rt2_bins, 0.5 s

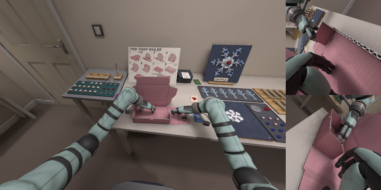R 524 -166 14, 8 15 -99, 28 95 16, 29, tips 13 11 91, 13 68 91, 5 36 62. L 544 30 15, 18 0 -98, -4 100 -1, 67, tips 13 1 105, 18 -79 105, 3 -79 105. Base. Camera 175 9 535, 70 8 -70, 10 -99 -2

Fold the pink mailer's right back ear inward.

0 207 109 129 128 124 106 165 128 128 128 128 128 128 128 128 128 128 128 128 128 128 128 34 128 128 127 128 128 128 128 128 128 128 128 128
